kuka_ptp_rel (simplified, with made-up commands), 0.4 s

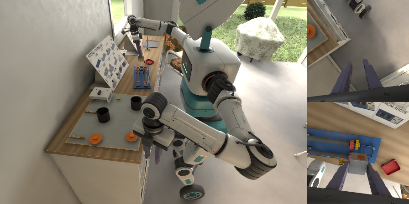R joints 100 76 -87 85 -86 115 11, 383 -504 169, -21 1 -98, 0 -100 -1, 50. L joints 101 88 -82 115 -81 107 -96, 340 430 178, 0 0 -100, -82 58 0, 32. Torso joints 371. Base. Camera 372 787 750, -6 -77 -64, -100 6 2

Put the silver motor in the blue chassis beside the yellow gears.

R: PTP_REL {A1 -4.32, A2 1.98, A3 -1.40, A4 -3.60, A5 -3.01, A6 -5.24, A7 -6.79}
R: GRIP(39.5)
